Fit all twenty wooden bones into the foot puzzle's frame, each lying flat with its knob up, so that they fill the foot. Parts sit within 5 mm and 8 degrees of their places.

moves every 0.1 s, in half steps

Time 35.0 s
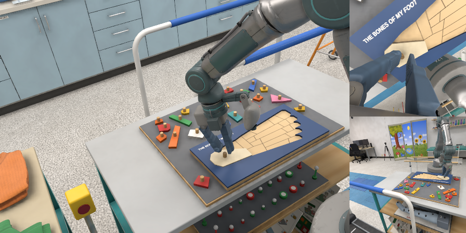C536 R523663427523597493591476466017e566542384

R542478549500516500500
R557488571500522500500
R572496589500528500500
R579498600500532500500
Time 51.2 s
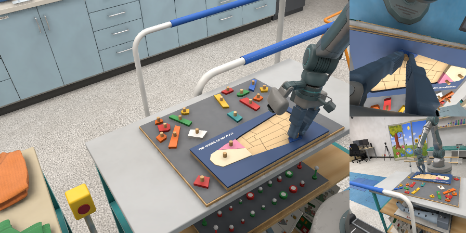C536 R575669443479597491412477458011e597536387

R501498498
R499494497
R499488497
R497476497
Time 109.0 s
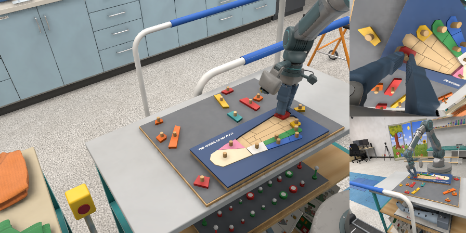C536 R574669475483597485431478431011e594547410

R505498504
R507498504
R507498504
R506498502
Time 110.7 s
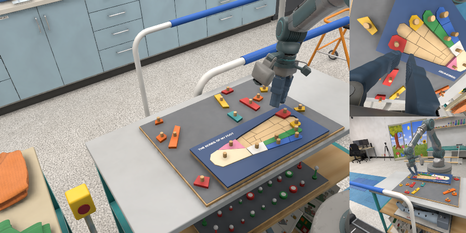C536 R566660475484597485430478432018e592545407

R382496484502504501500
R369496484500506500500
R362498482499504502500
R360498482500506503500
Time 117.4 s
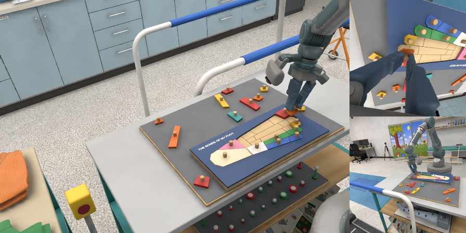C536 R580662470479597492409477465011e598541400

R501514498
R499508498
hold
hold
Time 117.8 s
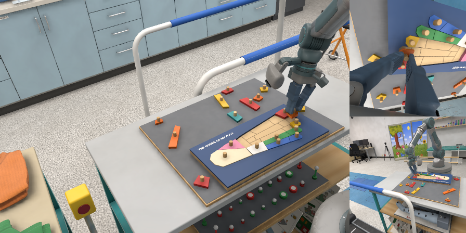C536 R580664470479598492409478465011e598542401

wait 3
R497496497
hold
hold
R499498497
hold
hold
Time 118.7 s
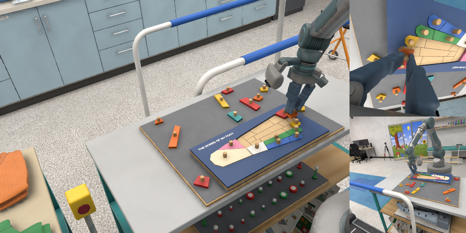C536 R580664469479598492409478465011e598542401

hold
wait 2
R499502496515500511500
R500506494527502521500
R502508492524502518500
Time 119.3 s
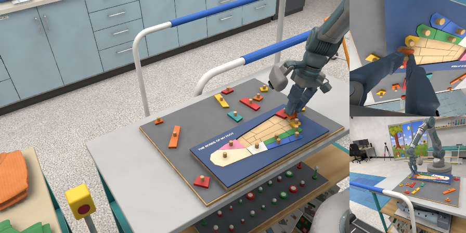C536 R579665469473596501411475463011e600540398

R501510496
R501508498
R502504494499500498500
R502504494491500493500
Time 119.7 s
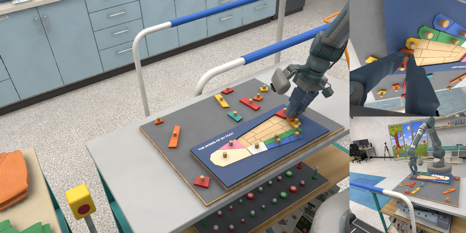C536 R580667469470595504411474462011e600540397

R501508498484500489500
R499512502480500490500
R500512500484502491500
R500506500491502495500
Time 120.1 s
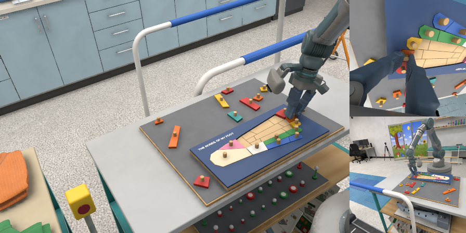C536 R580669469476597493409476466011e599543403

hold
hold
R501498498500500500506
R501498498498500499500
R499494498
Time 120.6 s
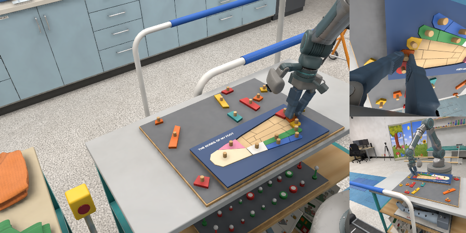C536 R580669469477597492409475467015e599543404

R497488497
R497476497
R498464499
R497460512500496500500
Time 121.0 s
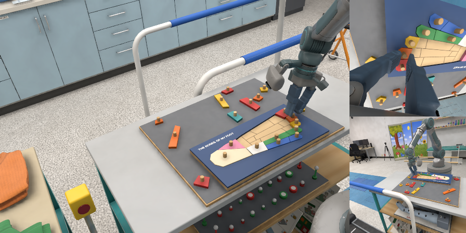C536 R580665469477597492409475467017e599542402

R492464527500492500500
R485478552500488500500
R480490571500484500500
R476496591500480500500
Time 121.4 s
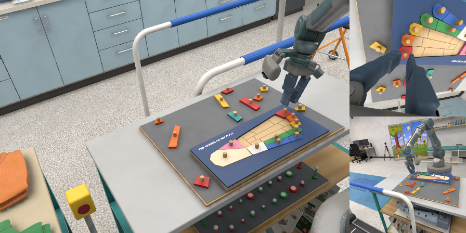C536 R577660479478597490412476460017e597545407

R474498605503478499500
R474498610503476499500
R471498610502476501500
R472498611502476501500
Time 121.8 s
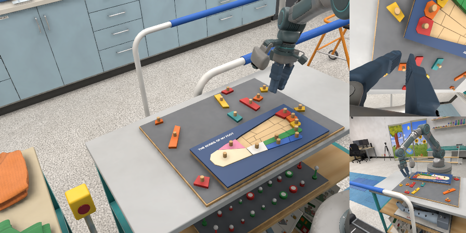C536 R573660498480597487418476447017e594557424

R472498609503476499500
R475498596503480499500
R480500578502484501500
R488506553502488501500
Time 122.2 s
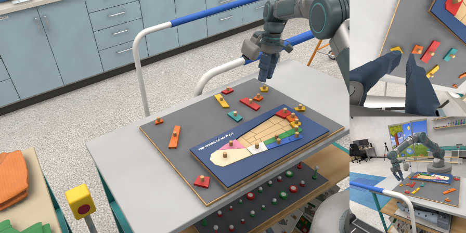C536 R567660520482597484428476435017e590575439

R491514531
R496512512503498500500
R497506503
hold
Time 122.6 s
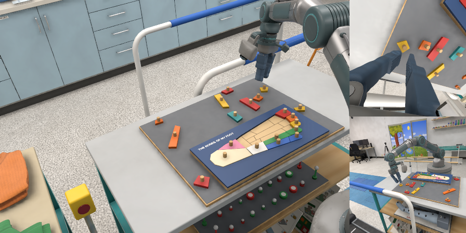C536 R566663525483597484430477432017e590581443

hold
hold
R506508490
R511518483
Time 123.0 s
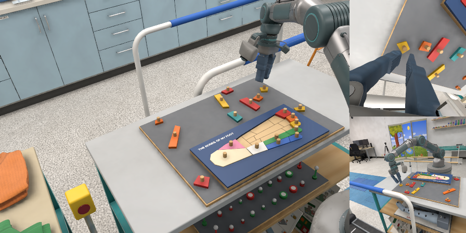C536 R567663525483597484430477432017e590580443

R511526483
R506526490
R502526494
R501520496
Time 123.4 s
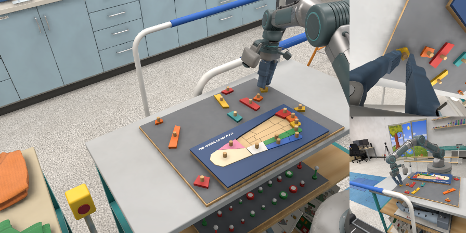C536 R568670523483597484430477432017e590580442

R500512497
R500506497500500500493
hold
hold
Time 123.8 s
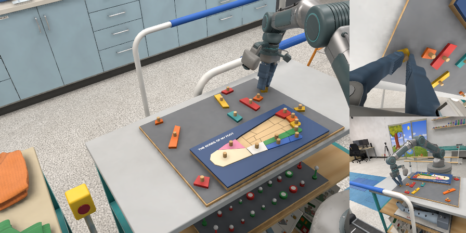C536 R568672523483597484430477432011e590580443

R500498497500500500497
hold
hold
R500496497
R500492497
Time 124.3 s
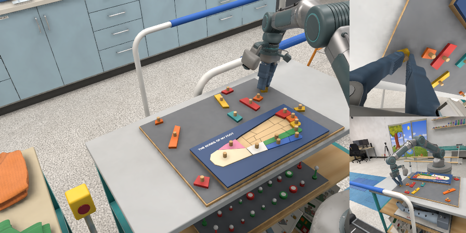C536 R568672523483597484430476432011e591581443

R500484497
R500470497
R499460494
R500454482500496500500
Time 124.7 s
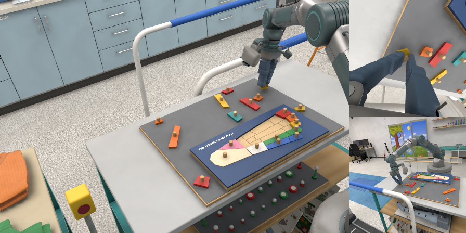C536 R568667523483597484430476432011e591579442

R502454463500492500500
R504460433501484498500
R505470406501478498500
R507482381500474500500
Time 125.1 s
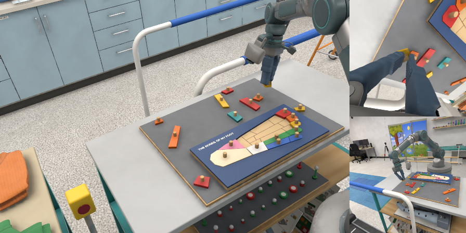C536 R569660511485597483437477426011e591566433

R510490367500470500500
R511496362500468500500
R510496359499468498500
R510498358499468498500
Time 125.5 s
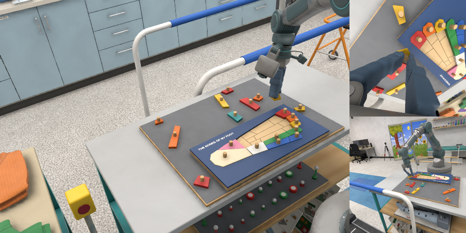C536 R571659484489598481454478414011e592550415

R510496362499468498500
R508496379499472498500
R508498401497476499500
R503504431498484501500
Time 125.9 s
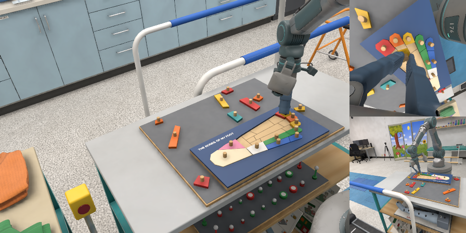C536 R573659460493598480471479407011e592541398

R503510458498490501500
R502516480
R501518491
R499514498
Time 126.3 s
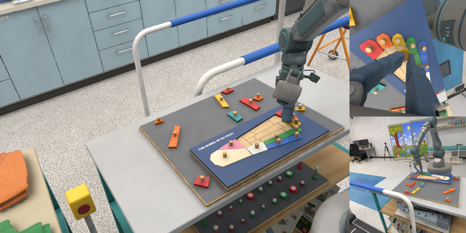C536 R573663455494598479476478406011e592540397

R499508498
hold
hold
hold
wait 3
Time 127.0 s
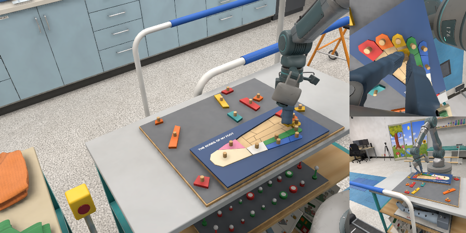C536 R573664455494598479476478406011e592540397

R501504497498500501500
R501512497496500501500
R501516497
R502514499
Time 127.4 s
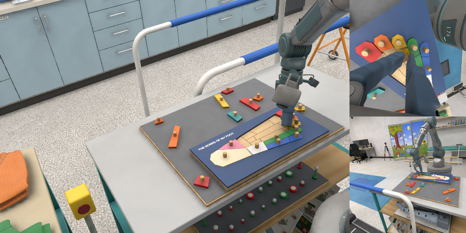C536 R573667455493597477476476406011e592542400

R501512497
R501510497
R501506497
R503502497
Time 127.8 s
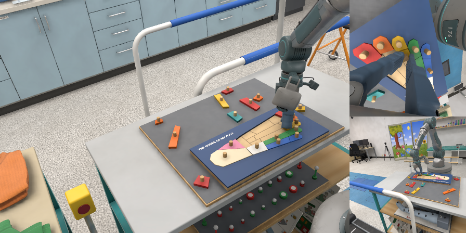C536 R574669455493597477476476406011e592542401

R503500497
hold
R499498498
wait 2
R499498498500500500506
hold
R499494496
